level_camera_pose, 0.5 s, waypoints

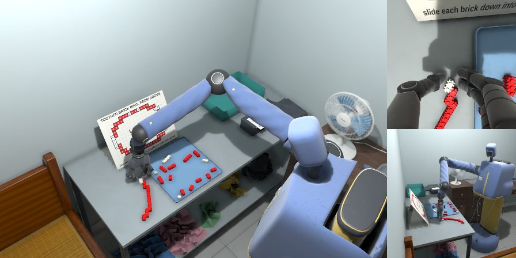R -236 1516 1208, -4 100 2, 84 2 54, 25, tips 0 -24 176, 15 22 178, -15 26 178. Base. Camera 2320, 2 69 72, 100 -3 0
R441879552496600502584502554025t500500500i500500500m500500500 B500500500

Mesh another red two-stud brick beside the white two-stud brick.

R442872552496600502586502551023m500496500
